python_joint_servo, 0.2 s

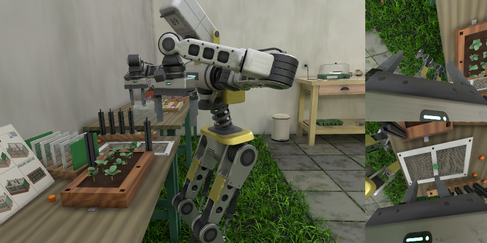R joints 96 68 -77 134 -76 101 6, 304 -236 261, 0 1 -100, 88 -47 0, 43. L joints 114 79 -94 115 -77 106 -113, 350 358 292, 0 0 -100, 50 -87 0, 110. Torso joints 396. Base. Camera 627 1017 457, -40 -89 -23, -91 42 -5
right.servo_j([1.672, 1.186, -1.346, 2.340, -1.319, 1.761, 0.102])
right.gripper.move(0.043)
left.servo_j([1.989, 1.382, -1.642, 2.008, -1.349, 1.845, -1.968])
left.gripper.move(0.110)
torso.move(0.396)
base.move(0.000, 0.000, 0.000)

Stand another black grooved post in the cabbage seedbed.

right.servo_j([1.637, 1.384, -1.327, 2.323, -1.354, 1.784, -0.136])
left.servo_j([1.987, 1.385, -1.641, 2.004, -1.354, 1.847, -1.973])
